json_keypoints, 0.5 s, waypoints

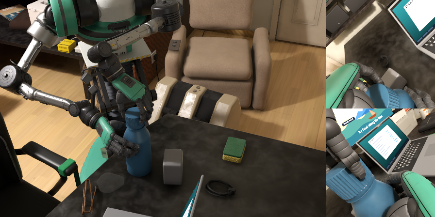R 582 -94 135, 32 88 -35, 94 -33 1, 78, tips 15 3 125, 22 96 126, 4 96 125, -12 95 122, -28 92 108. L 591 -99 230, -1 0 -100, -73 -68 0, 50, tips 15 -15 124, 20 -78 125, 4 -82 125, -13 -77 121, -28 -75 109. Camera 1552 -342 979, -76 27 -59, 36 93 -3
{"right": {"points": [543.9, -200.5, 176.9, 535.6, -78.1, 135.1, 627.9, -110.7, 135.7], "thumb": [15.1, 3.4, 124.5], "index": [21.5, 96.4, 125.9], "middle": [4.3, 96.1, 125.2], "ring": [-12.4, 94.8, 121.6], "little": [-28.1, 92.3, 108.2]}, "left": {"points": [591.3, -99.3, 349.7, 565.1, -123.2, 229.8, 616.0, -75.4, 229.5], "thumb": [14.6, -14.8, 124.4], "index": [20.5, -77.6, 125.2], "middle": [4.3, -81.6, 125.3], "ring": [-12.6, -76.8, 121.5], "little": [-27.9, -74.7, 109.2]}}

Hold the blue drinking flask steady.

{"right": {"points": [545.3, -200.9, 177.9, 542.5, -81.2, 135.5, 621.1, -108.3, 135.4], "thumb": [16.1, 43.2, 118.5], "index": [21.1, 75.4, 126.9], "middle": [4.7, 82.2, 124.3], "ring": [-12.2, 88.6, 121.8], "little": [-28.1, 92.3, 108.4]}, "left": {"points": [590.9, -99.3, 349.5, 568.0, -115.1, 229.6, 612.5, -83.2, 229.4], "thumb": [16.2, -53.8, 112.4], "index": [20.4, -55.6, 120.3], "middle": [4.0, -67.5, 122.3], "ring": [-12.4, -71.4, 120.6], "little": [-27.9, -74.6, 109.2]}}
